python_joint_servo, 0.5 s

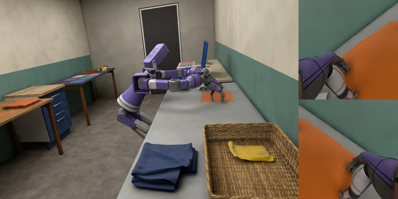R joints 125 29 -88 72 -121 66 -127, 721 -133 17, 0 0 -100, 100 -6 0, 59, tips 15 10 124, 21 84 125, 4 84 125, -13 84 121. L joints 121 26 -80 65 59 -64 40, 737 129 18, 1 0 -100, -100 6 -1, 59, tips 15 -10 125, 22 -83 126, 4 -84 126, -12 -84 121. Torso joints 252. Base. Camera 579 -1980 608, -23 93 -28, 97 21 -12
right.servo_j([2.181, 0.499, -1.542, 1.249, -2.106, 1.144, -2.219])
right.gripper.move(0.059)
right.move_thumb(0.015, 0.010, 0.124)
right.move_index(0.021, 0.084, 0.125)
right.move_middle(0.004, 0.084, 0.125)
right.move_ring(-0.013, 0.084, 0.121)
left.servo_j([2.110, 0.461, -1.401, 1.141, 1.034, -1.112, 0.693])
left.gripper.move(0.059)
left.move_thumb(0.015, -0.010, 0.125)
left.move_index(0.022, -0.083, 0.126)
left.move_middle(0.004, -0.084, 0.126)
left.move_ring(-0.012, -0.084, 0.121)
torso.move(0.252)
base.move(0.000, 0.000, 0.000)

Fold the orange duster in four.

right.servo_j([2.170, 0.495, -1.546, 1.242, -2.113, 1.132, -2.216])
right.gripper.move(0.060)
right.move_middle(0.005, 0.085, 0.126)
left.servo_j([2.097, 0.458, -1.402, 1.134, 1.026, -1.099, 0.694])
left.gripper.move(0.060)
left.move_thumb(0.015, -0.009, 0.125)
left.move_index(0.021, -0.083, 0.126)
